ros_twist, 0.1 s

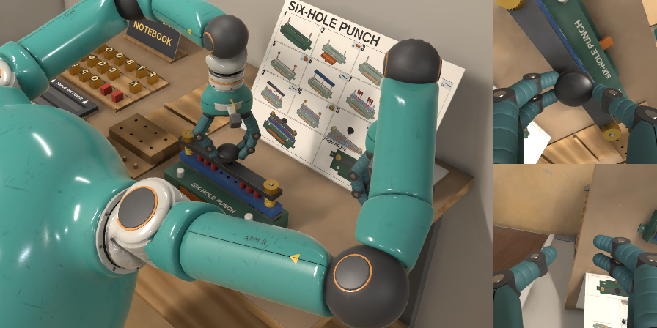R 381 -413 213, 0 0 -100, -25 97 0, 40, tips 0 -29 146, 12 28 146, -12 28 146. L 373 -75 127, 0 0 -100, -82 57 0, 33, tips 0 26 144, 12 -24 146, -12 -25 146. Base. Camera -308 -796 909, 55 54 -64, 71 -71 1

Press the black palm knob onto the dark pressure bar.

right_twist: {linear: {x: 0.000, y: 0.000, z: 0.000}, angular: {x: 0.00, y: 0.00, z: 0.00}}
right_gripper: {position: 0.040}
right_thumb: {thumb_x: 0.000, thumb_y: 0.000, thumb_z: 0.000}
right_index: {index_x: 0.000, index_y: 0.000, index_z: 0.000}
right_middle: {middle_x: 0.000, middle_y: 0.000, middle_z: 0.000}
left_twist: {linear: {x: 0.002, y: 0.010, z: -0.020}, angular: {x: 0.00, y: 0.00, z: 0.00}}
left_gripper: {position: 0.019}
left_thumb: {thumb_x: 0.000, thumb_y: 0.000, thumb_z: 0.000}
left_index: {index_x: 0.000, index_y: 0.000, index_z: 0.000}
left_middle: {middle_x: 0.000, middle_y: 0.000, middle_z: 0.000}
cmd_vel: {linear: {x: 0.000, y: 0.000}, angular: {z: 0.00}}
